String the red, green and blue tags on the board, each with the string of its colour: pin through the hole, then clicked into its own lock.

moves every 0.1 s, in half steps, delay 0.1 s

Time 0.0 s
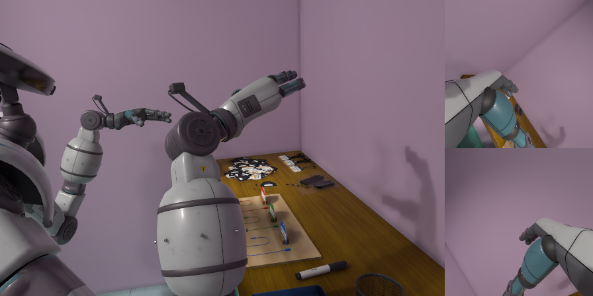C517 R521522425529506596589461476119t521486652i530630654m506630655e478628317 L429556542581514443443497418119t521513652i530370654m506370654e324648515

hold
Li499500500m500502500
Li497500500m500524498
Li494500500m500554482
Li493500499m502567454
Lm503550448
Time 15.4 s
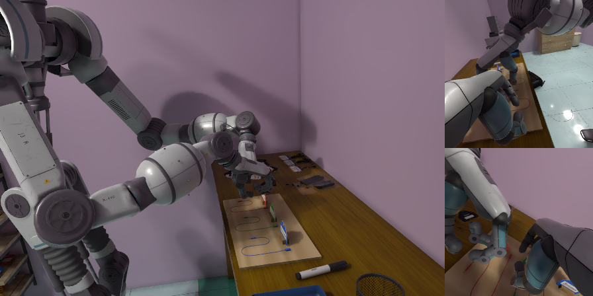C517 R520616486507599512598491518011t524536633i526580635m508555593e405580397 L503617509464593487474503596005t524460633i526424635m508445593e416578582

R501502502 L500502500
R506510503 L502510504
R513522507e510498506 L506522508
R519536510 L510536510
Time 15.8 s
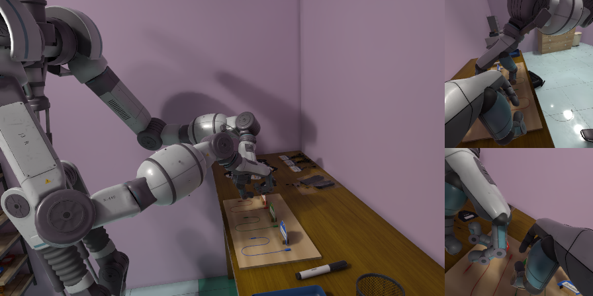C517 R521618486507599512598491518011t524536633i526580635m508555593e405580397 L503618509464593487474503596005t524460633i526424635m508445593e416578582

R523544513500498500500 L515542510
R520540512 L513538511
R516528509 L509528509
R507514505 L505514504
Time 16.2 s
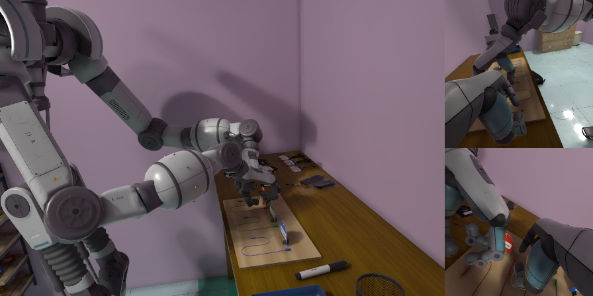C517 R526626489506599512598491519011t524536633i526580635m508555593e407580401 L506626512464592487474503596005t524460633i526424635m508445593e417578581

L500506500
hold
hold
R504508500 L499506494
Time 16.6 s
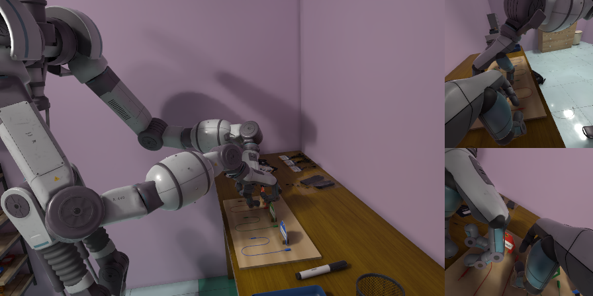C517 R526627489507599512598491519011t524536633i526580635m508555593e408580402 L506628512464593487474503596005t524460633i526424635m508445593e417578581

R512516501 L500512487500498500500
R514520501 L500520482
R512520501 L500524482
R507518501500498500500 L501520488
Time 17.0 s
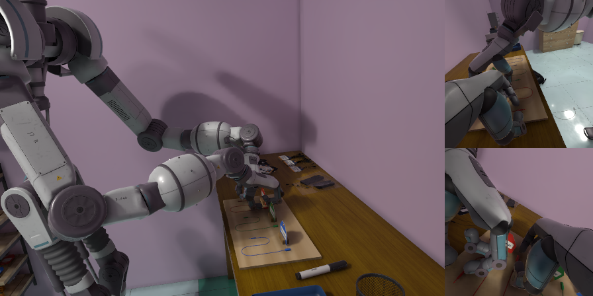C517 R528630490507599512598491519011t524536633i526580635m508555593e409580403 L506631509464593487473503596005t524460633i526424635m508445593e417579579

R501516502 L500516496
R500514500500500500500 L500512500
R500516500t500500501 L500510500
hold
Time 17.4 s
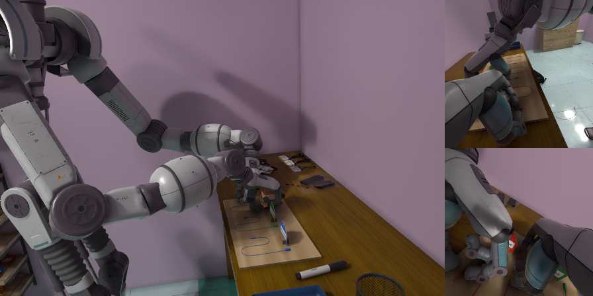C517 R529631490506599512598491520010t524536632i526580635m508555593e409580404 L505633508465593487473503596004t525459633i526424635m508445593e417579577

Rt501499502 L502506499
Rt501499503 Lt499501501
Rt501499504
hold
L504504498
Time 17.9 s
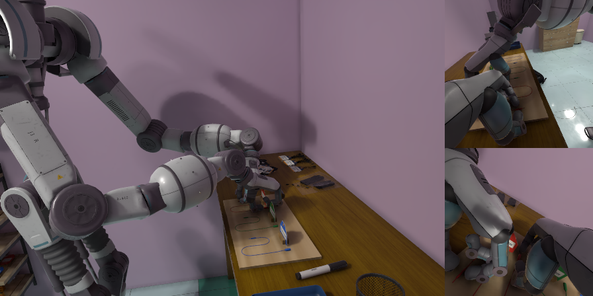C517 R528631490506599512598492520010t523537632i526580635m508555593e409580404 L505634508465593487473503596004t525459632i526424635m508445593e417579577

Rt502498504 L504502498t499502502
Rt502497504 L504502495
hold
L505506497
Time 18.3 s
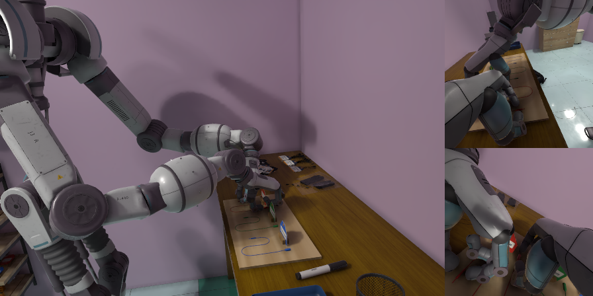C517 R528631490506599512598492520010t524537633i526580635m508555593e409580404 L506633507465593487473503596006t525461633i526424635m508445593e417580577

Rt502497504 Lt498500501
hold
L504508498
Rt502496503 Lt497499501
Rt502496503
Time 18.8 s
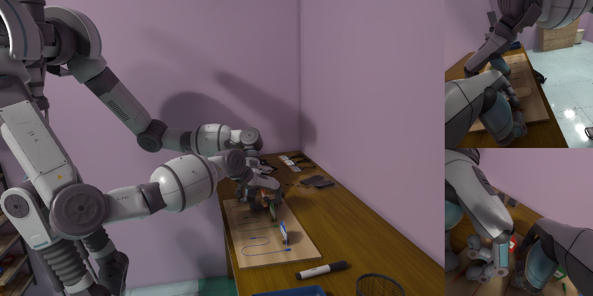C517 R528631490506599512598492520010t524537633i526580635m508555593e410580404 L506633507465593487473503596006t525461633i526424635m508445593e417579577

hold
Lt497499501
R501516502t500501501i500497500 L504506498t498497500i500503500
R500510504t500504500i500495500 Lt499496500i501505500
R500506504 L504504498
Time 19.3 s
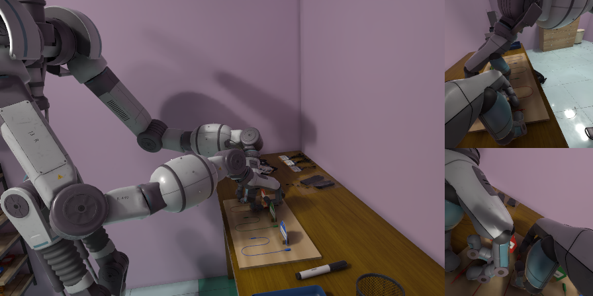C517 R529631490506599512598492520010t524536633i526580635m508555593e410580404 L506633507465593487473503596005t525460633i526424635m508445593e417579577

Ri501495500 Lt500496500i501505500
R503504501i501495500 Lt499497500i500505500
Rt501502500 Lt499497500i500505500
Rt501503500i500498500 Lt499497500i500505500
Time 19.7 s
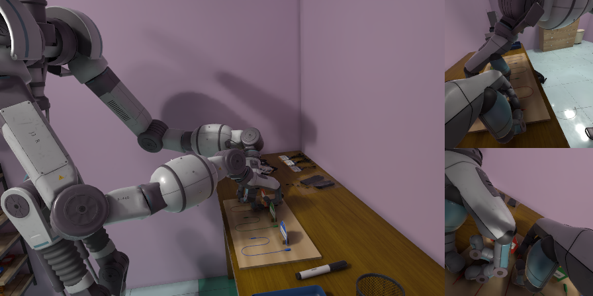C517 R529631490506599512598492520003t524540633i527574635m508555593e409580404 L506633507465593487473503596000t525455633i527430636m508445593e418580577

Rt501500500 Lt499497500
Rt500502499i500497499m500499498 Lt499496500
Rt500503499i500496499m500499496 Lt500496500
R497506499 L498502501t500499500
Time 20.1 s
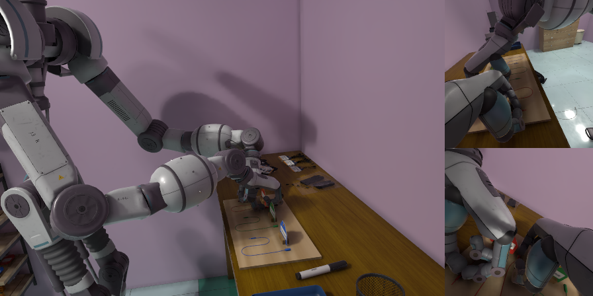C517 R529631490507599512598491520002t524541633i527572635m508555593e409580405 L506633507465593487473503596000t524452633i528434636m508445593e418579577

R495510496i501496499m500500496 L499498503t501499499i501504498m500500499
R488512495500502500500m500500497 L499492503t500497497i501506496m500501496
R478508493500506500500m500500497 L498482505t500497498i501505497
R468504495501512502500 L501472511i501504498m500500496
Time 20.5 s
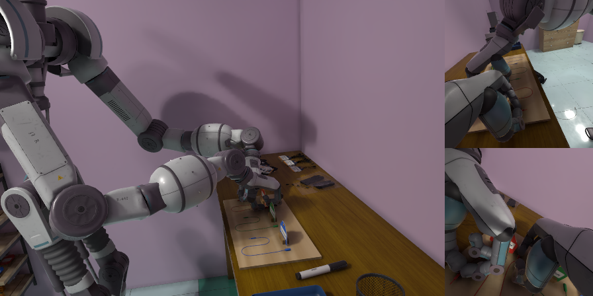C517 R528631490507599512598491519001t524541633i527572635m508554588e408581404 L506632508465593487473503596000t524452633i528435636m508445592e417579577

R462500493498516501500 L508460523503500501500m500500496
R463498495498518501500 L512456527505500502500m501500496
R470498498500514500500 L511464526505500502500m501500496
R481500499500510500500t501505498i501495498m500501499e483508502 L508478516
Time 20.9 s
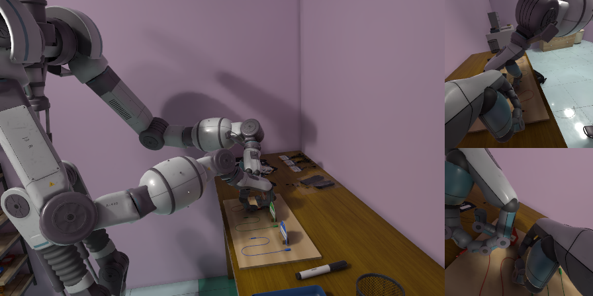C517 R521631488508599512599491509001t524541633i527571636m508554586e401584405 L508625512465593489473501596000t524452633i528435636m508446586e419577581

R492500498m500501498 Lm500499497
Rt501506498i501494497m500501497 L500500500
Rt501505499i500495498m500500496
Rt501504499i500496498
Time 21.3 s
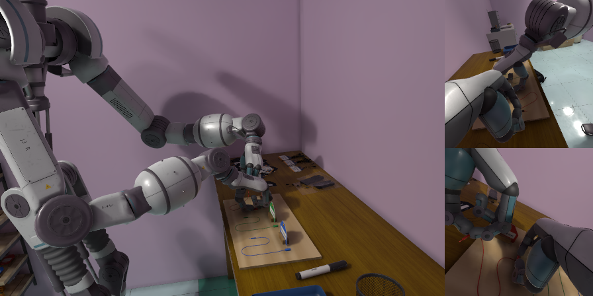C517 R519630488508599511600491504001t524541633i528571636m508555584e399586405 L509621514464593490473500596000t524452633i528435636m509445582e420576582

L498502501
hold
R498504501t500505498 L498504501
hold
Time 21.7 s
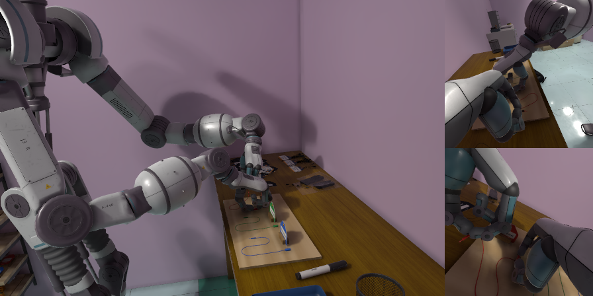C517 R519630488508599511600491504001t524541634i527571636m508555581e399585405 L509621514464593490473500596000t524452633i528435636m509445582e420576582

hold
hold
L497504499t501497499
L487524493497500499500t500499499i500502499
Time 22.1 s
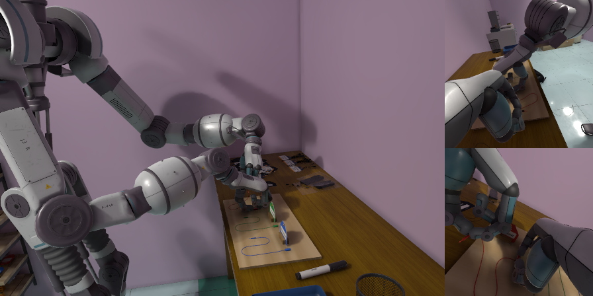C517 R519631488508599511600491504001t524541634i527571636m508555581e399586405 L509622514464593490473500596000t524452633i528435636m509445582e420576582

L478542489495500498500t500501500i500499500
L482534492495500498500
Ri501495498 Lt500503500i500495500m500501503
Rt501505498i501494497 L502500499t500506500i499492499m500501506
